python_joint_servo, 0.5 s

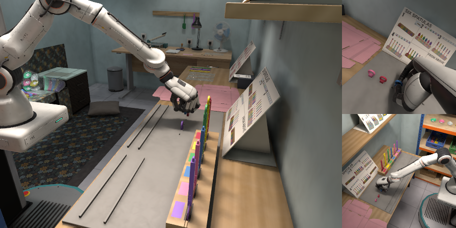R joints -27 35 94 -47 22 62, 721 311 849, 2 14 -99, 100 -5 1, 0, tips 25 53 154, 26 78 157, 10 64 89, -14 60 80, -31 59 72. Torso joints 472. Base. Camera 864 -710 1315, -19 89 -42, 98 22 3
arm.servo_j([-0.471, 0.610, 1.633, -0.812, 0.379, 1.083])
arm.gripper.move(0.000)
arm.move_thumb(0.025, 0.053, 0.154)
arm.move_index(0.026, 0.078, 0.157)
arm.move_middle(0.010, 0.064, 0.089)
arm.move_ring(-0.014, 0.060, 0.080)
arm.move_little(-0.031, 0.059, 0.072)
torso.move(0.472)
base.move(0.000, 0.000, 0.000)

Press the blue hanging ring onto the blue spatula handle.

arm.servo_j([-0.423, 0.391, 1.732, -0.665, 0.532, 0.783])
arm.move_thumb(0.025, 0.060, 0.151)
arm.move_index(0.028, 0.070, 0.152)
arm.move_middle(0.010, 0.064, 0.088)
arm.move_ring(-0.014, 0.061, 0.079)
